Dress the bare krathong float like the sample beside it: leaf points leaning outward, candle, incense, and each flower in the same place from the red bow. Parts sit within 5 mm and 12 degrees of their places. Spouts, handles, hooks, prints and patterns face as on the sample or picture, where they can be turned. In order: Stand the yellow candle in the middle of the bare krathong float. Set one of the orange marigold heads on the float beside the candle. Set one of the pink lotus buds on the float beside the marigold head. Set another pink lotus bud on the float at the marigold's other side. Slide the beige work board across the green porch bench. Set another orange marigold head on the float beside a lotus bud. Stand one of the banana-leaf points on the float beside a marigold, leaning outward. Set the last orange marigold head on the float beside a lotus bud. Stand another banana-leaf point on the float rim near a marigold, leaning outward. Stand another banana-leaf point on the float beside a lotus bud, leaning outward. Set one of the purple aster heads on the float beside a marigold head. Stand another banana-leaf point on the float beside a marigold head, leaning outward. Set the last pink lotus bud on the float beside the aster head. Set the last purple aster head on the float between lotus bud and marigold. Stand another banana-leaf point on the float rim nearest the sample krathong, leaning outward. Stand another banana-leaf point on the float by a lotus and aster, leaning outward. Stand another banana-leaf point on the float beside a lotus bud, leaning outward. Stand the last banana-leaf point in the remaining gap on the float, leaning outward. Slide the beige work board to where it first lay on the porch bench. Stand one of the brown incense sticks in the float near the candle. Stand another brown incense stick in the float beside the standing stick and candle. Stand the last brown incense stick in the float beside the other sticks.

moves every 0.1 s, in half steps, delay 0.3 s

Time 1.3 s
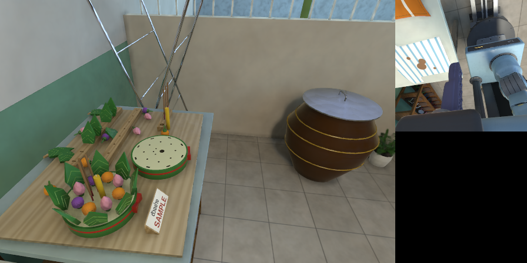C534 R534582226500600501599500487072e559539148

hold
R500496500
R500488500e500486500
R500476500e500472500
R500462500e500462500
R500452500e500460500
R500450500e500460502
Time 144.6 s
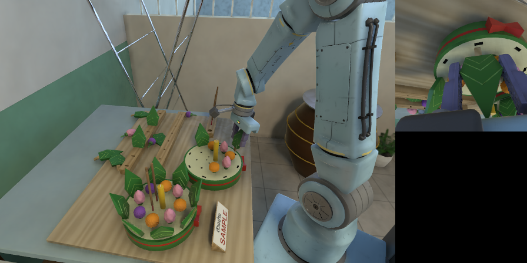C534 R534613407487599495540501408041e564501361

R502508498
R502510500
R500510500
R500508500
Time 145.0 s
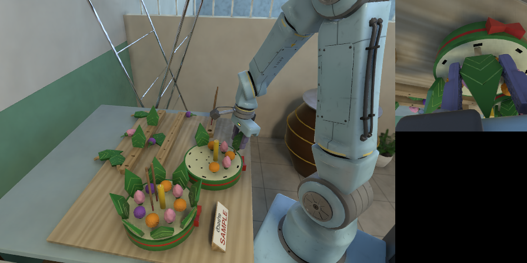C534 R535614406485599498539505408041e565501360

R498506500
hold
hold
R500504500
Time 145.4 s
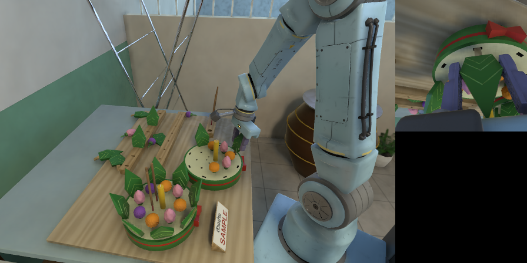C534 R535615406485599498539504408041e564501361

hold
hold
R498514500
R498524500
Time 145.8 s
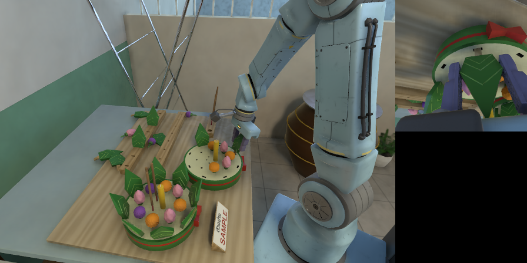C534 R535616406485599498539504408041e564501361

R498530500
R500530498
R500524500
hold
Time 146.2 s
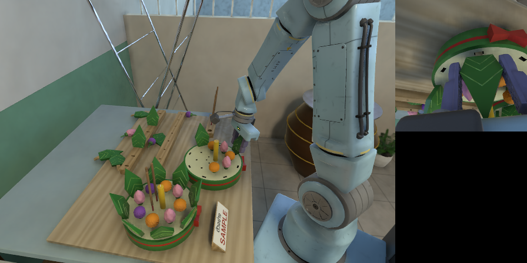C534 R535618407485599498539504408041e563502363

R498510500
R496504500502500500514
R495502506
R493502509
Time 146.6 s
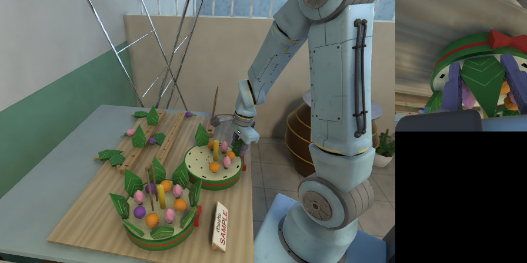C534 R535620406485599498539504408043e562503366

R495502508500500500500
hold
hold
hold
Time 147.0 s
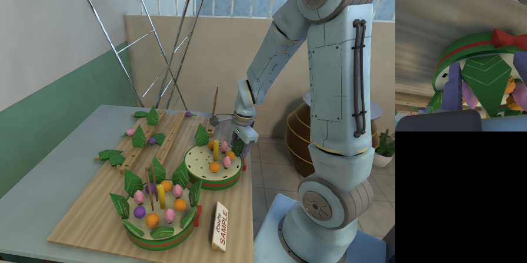C534 R534620408485599499539505408057e562503366

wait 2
R498502502
R498498504
R502478504
R504454502
R487432507496504502500
R460426514492510501500
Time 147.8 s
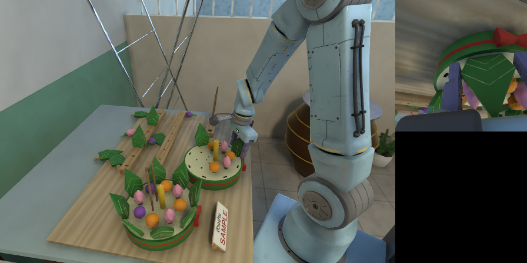C534 R534620408485599499539505408057e561503366

R430442519488516503500
R407462521484520502461
R395478524482520502500e459518544
R393486522483520504500
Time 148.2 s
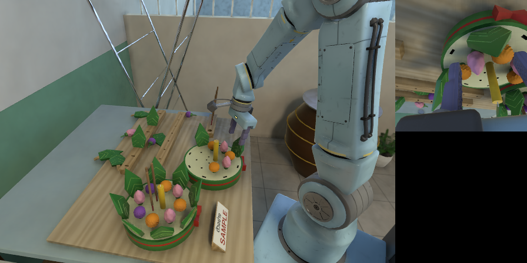C534 R531607410484599496536502407057e565500359

R391490523483520504500
R389496521482520502500
R391500521482520500500
R393504522484518500500
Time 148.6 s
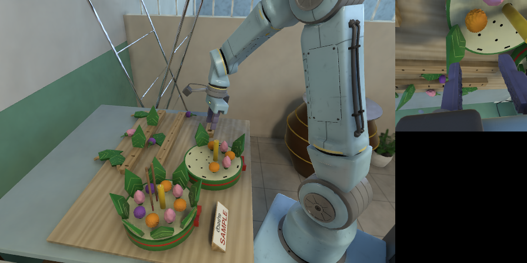C534 R509601415481597487521491403034e556504366

R391508521484518502500
R394512520482520502500
R394518518482520500500
R398530514484518498500
